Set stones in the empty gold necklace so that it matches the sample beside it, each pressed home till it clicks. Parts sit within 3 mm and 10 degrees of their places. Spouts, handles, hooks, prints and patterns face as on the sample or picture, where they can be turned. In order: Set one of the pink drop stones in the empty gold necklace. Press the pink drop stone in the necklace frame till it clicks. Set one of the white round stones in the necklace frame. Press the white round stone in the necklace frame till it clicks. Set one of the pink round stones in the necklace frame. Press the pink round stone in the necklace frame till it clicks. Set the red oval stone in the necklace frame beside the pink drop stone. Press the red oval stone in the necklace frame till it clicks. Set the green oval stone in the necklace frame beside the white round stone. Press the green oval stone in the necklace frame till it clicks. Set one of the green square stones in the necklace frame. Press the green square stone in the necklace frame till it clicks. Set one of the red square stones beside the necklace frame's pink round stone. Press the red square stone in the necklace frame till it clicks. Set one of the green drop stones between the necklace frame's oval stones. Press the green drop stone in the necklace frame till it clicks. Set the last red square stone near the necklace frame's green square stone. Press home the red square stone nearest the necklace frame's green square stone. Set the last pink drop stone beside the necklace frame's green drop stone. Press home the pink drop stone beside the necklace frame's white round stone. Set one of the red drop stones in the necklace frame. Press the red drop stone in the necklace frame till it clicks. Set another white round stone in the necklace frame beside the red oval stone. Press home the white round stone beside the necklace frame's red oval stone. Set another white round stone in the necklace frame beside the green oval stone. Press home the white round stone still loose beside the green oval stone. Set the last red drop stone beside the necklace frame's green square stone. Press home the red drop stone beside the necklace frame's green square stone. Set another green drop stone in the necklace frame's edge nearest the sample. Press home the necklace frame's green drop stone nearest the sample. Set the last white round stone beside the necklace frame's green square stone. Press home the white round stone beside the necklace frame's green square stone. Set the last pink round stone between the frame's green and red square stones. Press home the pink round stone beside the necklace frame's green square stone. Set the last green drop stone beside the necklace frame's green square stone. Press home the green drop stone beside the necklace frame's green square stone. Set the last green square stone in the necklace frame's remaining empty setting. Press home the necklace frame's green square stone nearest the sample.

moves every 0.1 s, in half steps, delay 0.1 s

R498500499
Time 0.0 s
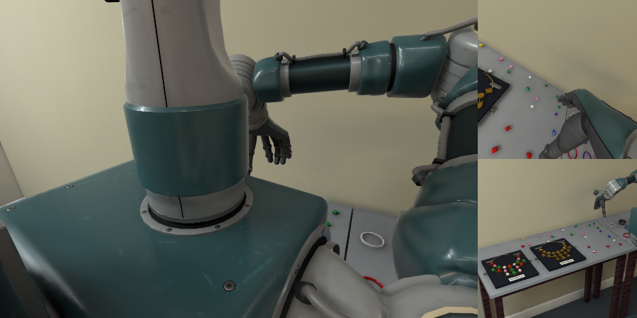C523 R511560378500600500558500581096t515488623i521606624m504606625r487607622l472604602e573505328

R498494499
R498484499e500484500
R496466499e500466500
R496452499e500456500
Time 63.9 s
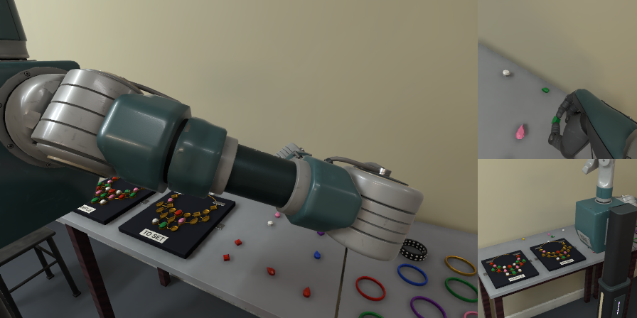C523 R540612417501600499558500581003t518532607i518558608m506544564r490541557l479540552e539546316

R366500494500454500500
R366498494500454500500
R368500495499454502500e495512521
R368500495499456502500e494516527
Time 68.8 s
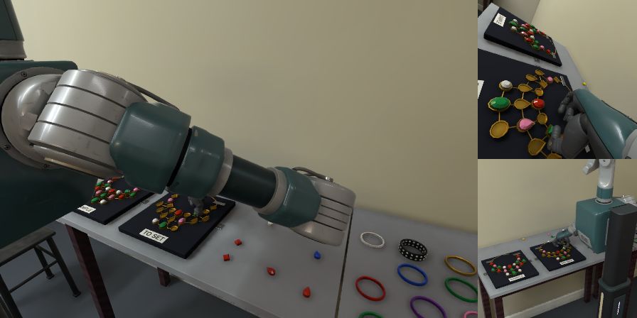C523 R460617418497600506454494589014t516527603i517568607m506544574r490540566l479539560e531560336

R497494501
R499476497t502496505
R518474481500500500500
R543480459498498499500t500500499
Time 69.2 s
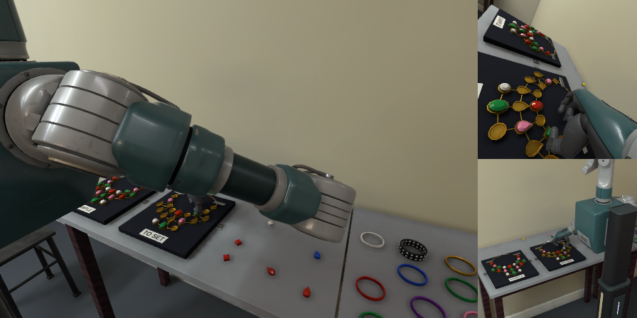C523 R460614418497600505454494589017t518524608i517568607m506544574r490540566l479539560e531559337

R569492433497498498500t499501498
R586500420497496498500e539430403
R594512412497496498500t499501499
R595522414495496497500
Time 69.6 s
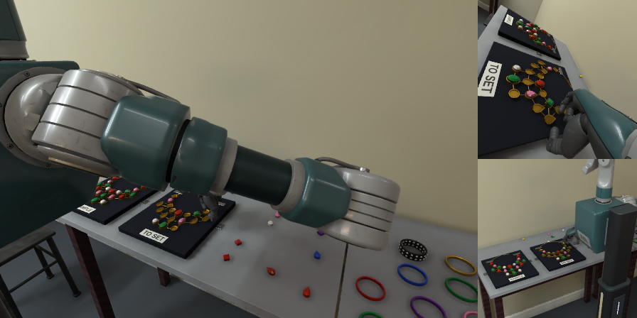C523 R475613404498600503452496588017t517524607i517568607m506544574r490540566l479539560e538549322

R586530420494498498500
R574528434494498498500
R554522449
R535516466498498499500
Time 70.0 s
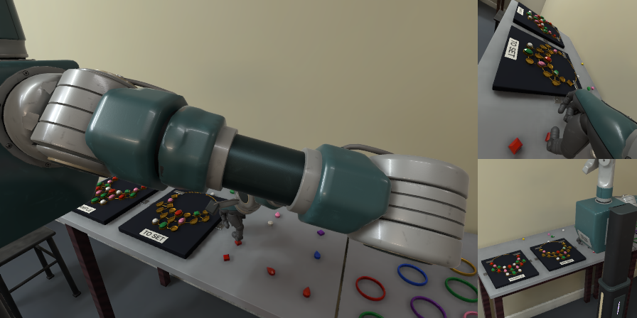C523 R492618389499600500451500587016t517525607i517568607m506544574r490540566l479539560e540537304

R516510484
R503504495
hold
hold
hold
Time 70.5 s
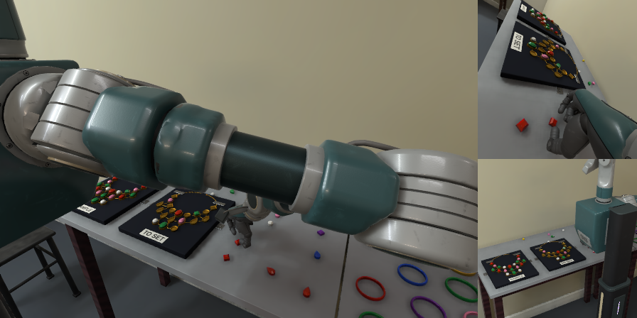C523 R496620386499600499450500587016t517525607i517568607m506544574r490540566l479539560e540534300

R497508498499500497500t500503500i500498500
R495516497t500505500i500495501
R495516497498500499500
R497508498t501503500i501495500
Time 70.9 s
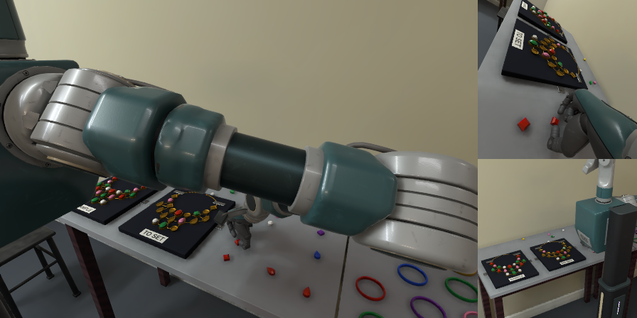C523 R496622385500600499450501587011t517528607i517565608m506544574r490540566l479539560e540535301

Ri501494500
Rt501502500i501494500
Rt500502500i501495500
Rt500503500i501494500
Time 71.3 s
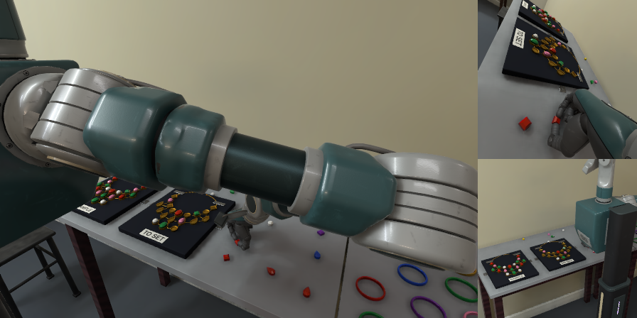C523 R496623385500600499450501587005t518531607i519559608m506544574r490540566l479539560e540536301

Rt499503500i500494500
Rt500501499i500498499
R498500499t500504497i500497496m500500498r500500498l500500499
R498488499t501506496i501495495m500500497r500500497l500500497
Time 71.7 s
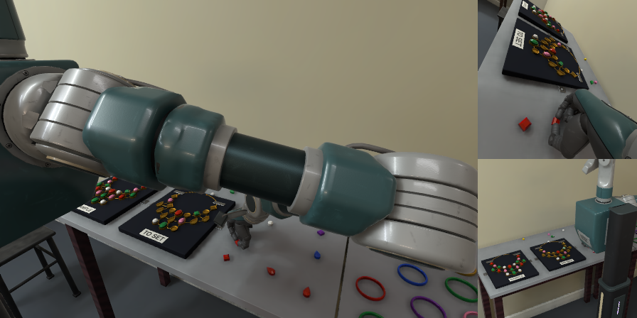C523 R495623385500600499450501587004t517532607i518557609m506544574r490540566l479539560e540536301

R494472501i501494496m500500497
R477462516501502498500m500500497r500500497l501500497
R458462537501504498500m500500497r500500497
R434468562500506500500m500500497l501501498
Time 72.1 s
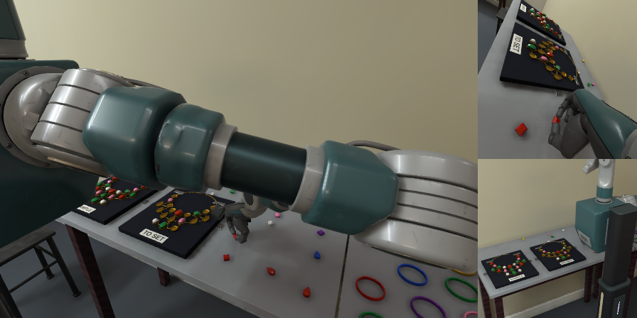C523 R493617387500600499451501587003t518533607i518558608m506544570r491540562l479539556e540535301

R419476576500508500500m500500497r500500497l500500498
R411482582500508500500e489558601
R408486582500510500500m500500497r499500497l500500498e482556609
R408490582500510500500
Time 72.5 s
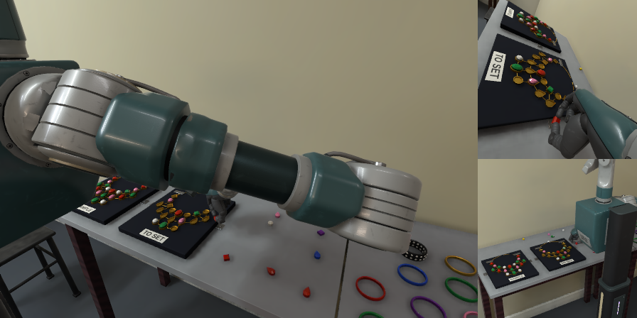C523 R478613403500600499455501589003t518533607i518558608m506544567r491540559l479540554e539545317

R409492581501510498500m500500497r500501498l500501498
R411496582501508498500
R411498582500508500500
R411498582502508501500t499505497m500501499r499501499l500501499
